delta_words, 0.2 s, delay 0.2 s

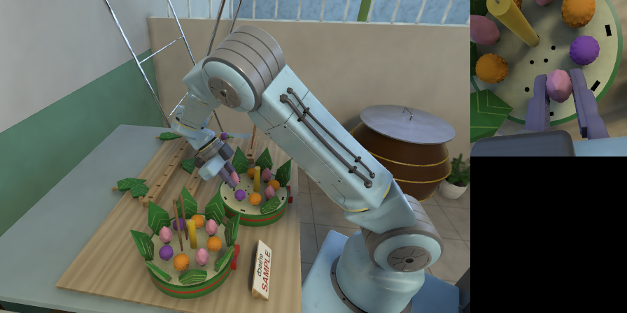R 3 461 572, 61 74 -27, -39 -1 -92, 20. Base. Camera 547, 0 56 83, 100 -1 0

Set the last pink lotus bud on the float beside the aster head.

R down 12 close 4 B500500500
